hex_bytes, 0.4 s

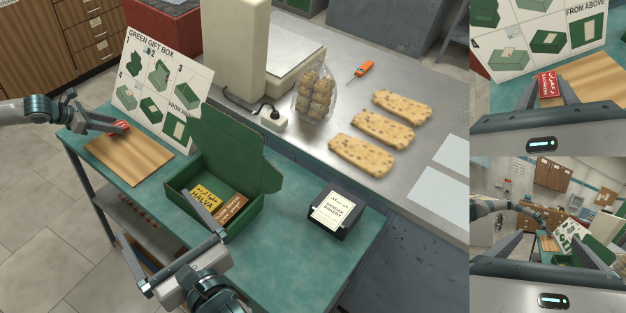R -144 588 382, -55 13 82, 81 -14 57, 128. L -411 883 950, 63 64 43, 56 0 -83, 50. Base. Camera 933, 0 74 67, 100 0 0

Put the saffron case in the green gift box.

8007FF7FF8008008000009FBBF87FB57F7FCA19A81800800800
